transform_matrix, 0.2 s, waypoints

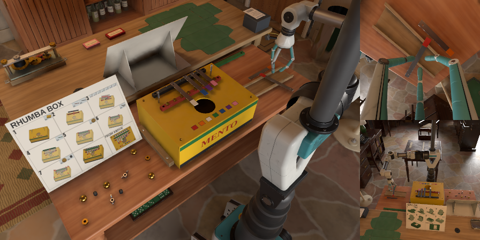R 413 -562 848, -1 1 -100, 11 -99 -1, 33, tips 0 -23 199, 20 11 199, -20 12 200. Base. Camera -116 549 1759, 49 -44 -76, -66 -75 0
matrix: 0.994 0.108 -0.005 0.413 0.108 -0.994 0.007 -0.562 -0.004 -0.008 -1.000 0.848; gripper: 0.033; thumb: 0.000 -0.023 0.199; index: 0.020 0.011 0.199; middle: -0.020 0.012 0.200
base: 0.000 0.000 0.000

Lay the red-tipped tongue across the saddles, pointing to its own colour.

matrix: 0.994 0.108 0.001 0.412 0.108 -0.994 0.002 -0.566 0.001 -0.002 -1.000 0.819; thumb: 0.000 -0.024 0.200
